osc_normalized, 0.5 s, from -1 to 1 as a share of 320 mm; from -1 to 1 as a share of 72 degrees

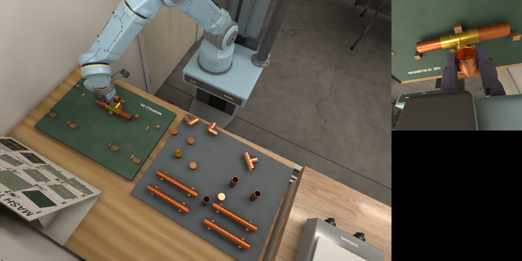R 520 -227 96, -1 -1 -100, -2 -100 1, 26. Base. Camera 873 254 883, -45 -17 -88, -46 89 7

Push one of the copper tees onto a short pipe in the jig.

[0.048, -0.317, -0.065, 0.002, 0.002, 0.001, 1.00, 0.000, 0.000, 0.000]
